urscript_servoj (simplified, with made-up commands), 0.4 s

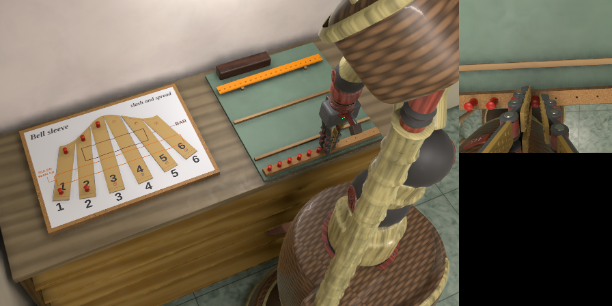R joints 36 -12 45 123 0 23 -19, 291 -188 48, 1 0 -100, -30 -95 0, 12. Torso joints 31. Base. Camera -182 636 1291, 42 -39 -82, -66 -75 3
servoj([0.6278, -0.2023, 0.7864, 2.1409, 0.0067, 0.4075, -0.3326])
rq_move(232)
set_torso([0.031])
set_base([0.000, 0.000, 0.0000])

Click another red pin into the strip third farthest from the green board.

servoj([0.6281, -0.2015, 0.7860, 2.1404, 0.0079, 0.4088, -0.3337])
rq_move(255)
set_base([0.000, 0.000, 0.0002])
